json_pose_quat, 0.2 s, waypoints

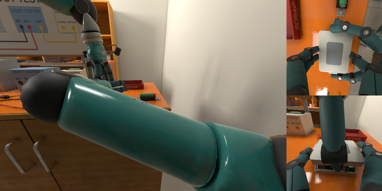R 454 285 50, 87 42 -26, 46 -88 11, 124, tips 0 -68 146, 12 66 146, -12 80 144. L 463 284 56, 7 -13 -99, -90 -44 0, 72, tips 0 45 145, 12 -44 147, -12 -44 147. Base. Camera 171 31 164, 87 31 -38, 34 -94 0
{"right": {"position": [0.454, 0.285, 0.050], "rotation": [0.103, -0.762, -0.222, -0.600], "gripper": 0.124, "thumb": [0.000, -0.068, 0.146], "index": [0.012, 0.066, 0.146], "middle": [-0.012, 0.080, 0.144]}, "left": {"position": [0.463, 0.284, 0.056], "rotation": [0.039, 0.847, -0.527, 0.064], "gripper": 0.072, "thumb": [0.000, 0.045, 0.145], "index": [0.012, -0.044, 0.147], "middle": [-0.012, -0.044, 0.147]}, "base": [0.000, 0.000, 0.000]}

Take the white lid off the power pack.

{"right": {"position": [0.454, 0.286, 0.050], "rotation": [0.104, -0.762, -0.223, -0.599], "gripper": 0.123, "thumb": [0.000, -0.069, 0.146], "index": [0.012, 0.069, 0.147], "middle": [-0.012, 0.073, 0.148]}, "left": {"position": [0.462, 0.283, 0.056], "rotation": [0.040, 0.846, -0.527, 0.065], "gripper": 0.057, "thumb": [0.000, 0.009, 0.137], "index": [0.012, -0.014, 0.141], "middle": [-0.012, -0.012, 0.141]}}
